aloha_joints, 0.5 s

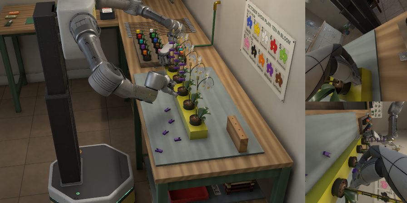R joints 20 87 -63 122 -28 1 29, 489 -292 141, 70 5 -71, -7 100 0, 0, tips 18 43 122, 19 65 123, 7 49 68, -11 47 60. L joints 51 48 -62 100 105 -78 -101, 527 148 64, 11 -17 -98, 87 50 1, 0, tips 19 -46 120, 20 -55 121, 7 -49 67, -11 -47 60. Torso joints 813. Base. Camera 133 -1901 1163, 12 83 -54, 99 -16 -2
[0.898, 0.832, -1.079, 1.737, 1.838, -1.363, -1.768, 0.00, 0.019, -0.046, 0.120, 0.020, -0.055, 0.121, 0.007, -0.049, 0.067, -0.011, -0.047, 0.060, 0.343, 1.511, -1.097, 2.131, -0.489, 0.024, 0.498, 0.00, 0.018, 0.043, 0.122, 0.019, 0.065, 0.123, 0.007, 0.049, 0.068, -0.011, 0.047, 0.060, 0.813, 0.000, 0.000, 0.000]

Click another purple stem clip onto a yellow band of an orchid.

[0.889, 0.825, -1.085, 1.723, 1.831, -1.356, -1.782, 0.00, 0.022, -0.073, 0.107, 0.025, -0.032, 0.106, 0.007, -0.048, 0.068, -0.011, -0.047, 0.060, 0.437, 1.506, -1.144, 2.082, -0.445, 0.001, 0.538, 0.00, 0.021, 0.060, 0.113, 0.022, 0.049, 0.115, 0.007, 0.049, 0.066, -0.012, 0.047, 0.059, 0.812, 0.000, 0.000, 0.000]
